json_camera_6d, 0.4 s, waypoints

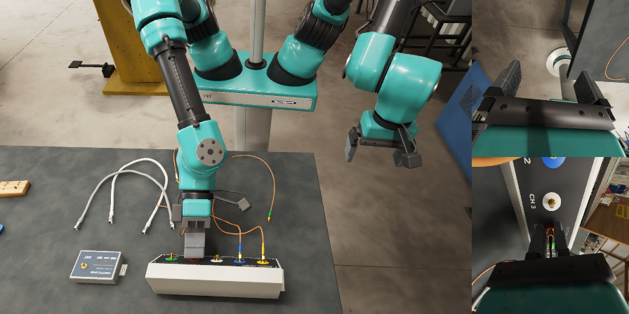R -84 189 597, -3 99 -12, 17 -11 -98, 15. L 305 -5 654, 1 67 74, -99 -10 10, 94. Camera 633, -1 -67 -74
{"right": {"position": [-0.084, 0.189, 0.597], "rotation": [0.984, 0.046, 0.169, 0.174, -0.115, -0.978], "gripper": 0.015}, "left": {"position": [0.305, -0.005, 0.654], "rotation": [-0.142, 0.733, -0.666, -0.990, -0.098, 0.104], "gripper": 0.094}}

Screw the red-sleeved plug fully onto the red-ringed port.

{"right": {"position": [-0.084, 0.189, 0.597], "rotation": [0.865, 0.081, 0.495, 0.501, -0.090, -0.861], "gripper": 0.000}, "left": {"position": [0.305, -0.005, 0.654], "rotation": [-0.142, 0.733, -0.666, -0.990, -0.098, 0.104], "gripper": 0.094}}
